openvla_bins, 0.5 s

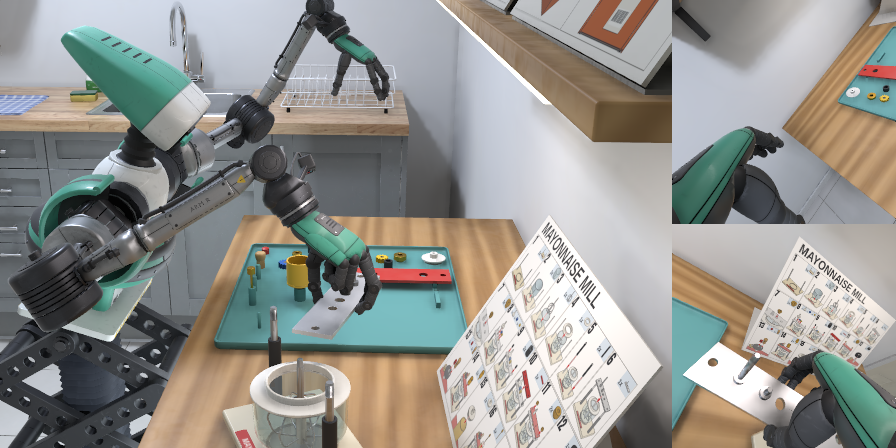R 7 108 1118, -1 93 36, 94 13 -30, 50, tips 15 13 124, 24 78 125, 6 78 125, -10 43 56, -22 42 51. L 52 -310 1840, -1 94 35, -92 -14 36, 96, tips 15 12 123, 21 -106 124, 4 -106 125, -13 -107 122, -28 -104 102. Base. Camera 640, 0 -94 -35

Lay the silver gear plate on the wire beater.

101 132 42 128 41 96 95 128 128 128 128 128 128 128 128 128 128 128 128 128 128 128 128 128 128 128 128 128 255 128 128 128 128 128 128 128 128 128 128 128 128 128 128 128 128 128 128
